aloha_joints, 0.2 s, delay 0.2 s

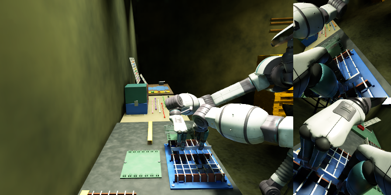R joints 82 18 -59 85 82 -72 -37, 726 129 84, 0 7 -100, 0 100 7, 0, tips 21 48 152, 25 65 155, 9 56 78. L joints 93 56 -81 108 107 -56 -48, 625 130 85, 1 -8 -100, 0 100 -8, 0, tips 22 -50 152, 25 -67 155, 9 -56 79. Torso joints 479. Base. Camera 869 1078 558, 3 -98 -20, -100 -3 -4
[1.631, 0.971, -1.407, 1.884, 1.863, -0.971, -0.844, 0.00, 0.022, -0.050, 0.152, 0.025, -0.067, 0.155, 0.009, -0.056, 0.079, 1.432, 0.318, -1.026, 1.475, 1.430, -1.249, -0.644, 0.00, 0.021, 0.048, 0.152, 0.025, 0.065, 0.155, 0.009, 0.056, 0.078, 0.479, 0.000, 0.000, 0.000]

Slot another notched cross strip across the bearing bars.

[1.603, 1.051, -1.391, 1.853, 1.929, -1.007, -0.974, 0.00, 0.026, -0.083, 0.136, 0.032, -0.031, 0.135, 0.009, -0.055, 0.079, 1.442, 0.219, -1.058, 1.406, 1.384, -1.214, -0.622, 0.00, 0.026, 0.080, 0.136, 0.032, 0.031, 0.136, 0.009, 0.056, 0.078, 0.479, 0.000, 0.000, 0.000]
